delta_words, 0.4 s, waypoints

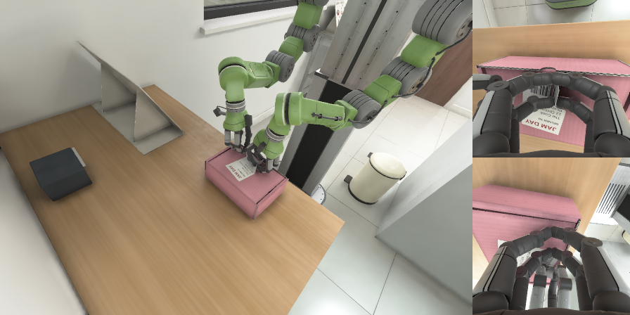R 72 524 552, 19 97 -15, 55 2 83, 0, tips 18 -4 144, 18 5 144, -18 5 146, -18 -4 146. L 135 539 502, -13 98 15, 68 20 -71, 0, tips 19 6 130, 18 -5 130, -18 -3 129, -18 10 131. Base. Camera 619, 8 72 69, 99 -11 0

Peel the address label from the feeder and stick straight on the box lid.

R right 3 down 11 away 3 tipright 1t501529480i500458467m500456463r500545462 L left 3 up 4 tipaway 5 tipright 7t499485489i500524481m500521483r500473480 B500500500
